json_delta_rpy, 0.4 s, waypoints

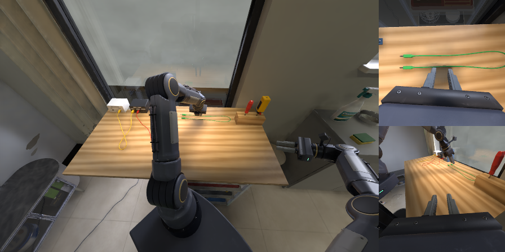R 610 2 150, -32 88 -34, 94 34 -1, 24. L 540 507 74, 34 25 -91, 59 -81 0, 29. Base. Camera 28 59 702, 46 49 -75, 73 -69 0

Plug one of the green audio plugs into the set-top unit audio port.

{"right": {"position": {"x": 0.1, "y": -0.1, "z": 0.0}}, "left": {"position": {"x": -17.7, "y": 28.3, "z": 5.6}, "rotation": {"roll": -4.1, "pitch": 3.6, "yaw": 25.2}}, "base": {"forward": 0.1, "left": -0.2, "turn_left": 0.0}}
